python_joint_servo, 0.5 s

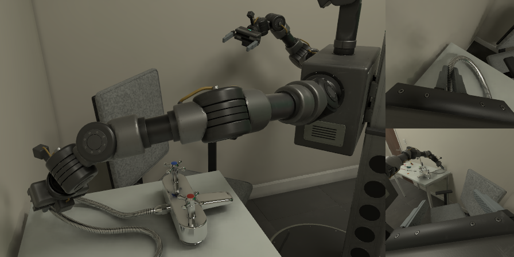R joints 74 51 -32 108 -61 33 -109, 509 -175 280, 11 97 -23, 97 -5 24, 110. L joints -38 106 13 52 -27 43 -107, 519 802 53, 68 -9 -72, -26 -96 -12, 12. Torso joints 533. Base. Camera -122 1162 520, 50 -77 -40, -84 -54 -3
right.servo_j([1.300, 0.887, -0.555, 1.884, -1.058, 0.571, -1.903])
right.gripper.move(0.110)
left.servo_j([-0.659, 1.842, 0.219, 0.908, -0.471, 0.745, -1.865])
left.gripper.move(0.012)
torso.move(0.533)
base.move(0.000, 0.000, 0.000)

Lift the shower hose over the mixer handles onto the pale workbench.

right.servo_j([1.299, 0.887, -0.555, 1.883, -1.057, 0.572, -1.903])
left.servo_j([-0.767, 1.810, 0.256, 0.898, -0.382, 0.727, -1.808])
left.gripper.move(0.000)
